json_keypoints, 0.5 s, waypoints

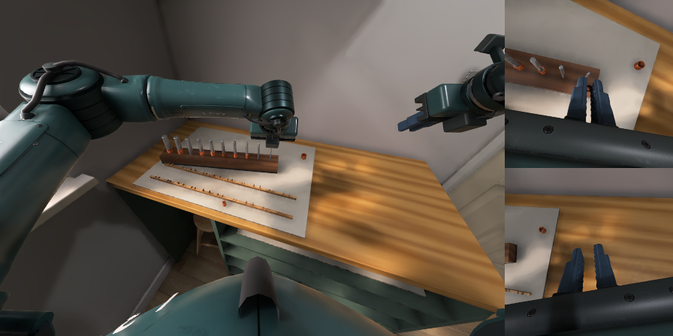R 473 -349 232, 64 0 -77, 0 -100 0, 15. L 546 -47 136, 61 -7 -79, -10 -99 1, 7. Base. Head 1 42. Camera 113 2 417, 74 2 -67, 3 -100 0
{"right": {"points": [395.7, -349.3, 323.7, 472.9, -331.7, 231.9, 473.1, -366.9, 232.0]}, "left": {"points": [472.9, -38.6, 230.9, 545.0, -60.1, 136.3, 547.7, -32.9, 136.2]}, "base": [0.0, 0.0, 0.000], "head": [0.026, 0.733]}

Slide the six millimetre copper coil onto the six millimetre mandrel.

{"right": {"points": [395.4, -349.4, 324.1, 472.6, -331.8, 232.3, 472.7, -367.0, 232.4]}, "left": {"points": [491.9, -39.1, 229.5, 564.4, -57.0, 135.1, 566.5, -37.1, 134.9]}, "base": [0.0, 0.2, 0.000]}
